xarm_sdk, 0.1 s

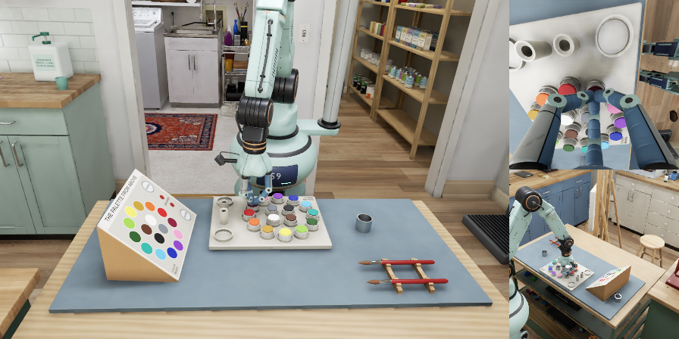R 357 -107 59, 1 0 -100, -78 63 -1, 0, tips 0 -7 144, 6 4 144, -6 4 144. Base. Camera 1213 -172 591, -89 7 -45, 6 100 3
arm.set_servo_cartesian([357.3, -106.7, 59.2, -179.5, 0.2, -128.9])
arm.set_gripper_position(0)
arm.move_thumb(0.0, -6.9, 143.6)
arm.move_index(6.1, 3.7, 143.7)
arm.move_middle(-6.2, 3.8, 143.7)
base.move(0.0, 0.0, 0.0)

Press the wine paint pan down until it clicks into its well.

arm.set_servo_cartesian([366.4, -109.0, 66.2, -179.8, 0.1, -128.9])
arm.move_thumb(0.0, 1.1, 139.6)
arm.move_index(-5.9, -3.3, 136.7)
arm.move_middle(5.8, -3.2, 136.7)
base.move(0.0, 0.1, 0.0)
